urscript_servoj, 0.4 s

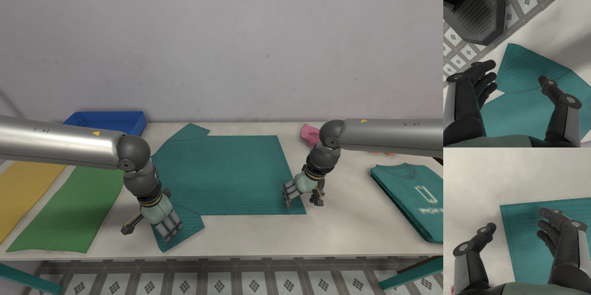R joints 107 47 -127 105 -63 5 55, 506 -293 76, -1 1 -100, 0 100 1, 74, tips 0 -47 145, 23 44 147, 0 44 147, -23 44 147. L joints 107 40 -120 128 -68 0 46, 402 187 102, -1 1 -100, 62 79 0, 74, tips 0 47 145, 23 -44 147, 0 -44 147, -23 -44 147. Torso joints 739. Base. Head 0 42. Camera 139 -1 672, 74 0 -67, 0 -100 0
servoj([1.8667, 0.8199, -2.2188, 1.8287, -1.1029, 0.0941, 0.9634]) # right
rq_move(106) # right
set_thumb([0.000, -0.047, 0.145]) # right
set_index([0.023, 0.044, 0.147]) # right
set_middle([0.000, 0.044, 0.147]) # right
set_ring([-0.023, 0.044, 0.147]) # right
servoj([1.8672, 0.7047, -2.0870, 2.2309, -1.1907, -0.0066, 0.7983]) # left
rq_move(106) # left
set_thumb([0.000, 0.047, 0.145]) # left
set_index([0.023, -0.044, 0.147]) # left
set_middle([0.000, -0.044, 0.147]) # left
set_ring([-0.023, -0.044, 0.147]) # left
set_torso([0.739])
set_base([0.000, 0.000, 0.0000])
set_head([-0.0016, 0.7344])

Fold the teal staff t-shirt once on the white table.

servoj([1.8206, 0.8305, -2.1902, 1.8188, -1.1057, 0.0657, 0.9494]) # right
rq_move(123) # right
set_thumb([0.000, -0.041, 0.145]) # right
set_index([0.023, 0.039, 0.147]) # right
set_middle([0.000, 0.039, 0.147]) # right
set_ring([-0.023, 0.039, 0.147]) # right
servoj([1.7915, 0.6812, -2.0869, 2.2194, -1.1766, -0.0796, 1.0909]) # left
rq_move(124) # left
set_thumb([0.000, 0.042, 0.145]) # left
set_index([0.023, -0.039, 0.147]) # left
set_middle([0.000, -0.039, 0.147]) # left
set_ring([-0.023, -0.039, 0.147]) # left
set_torso([0.738])
set_base([0.000, 0.000, 0.0002])
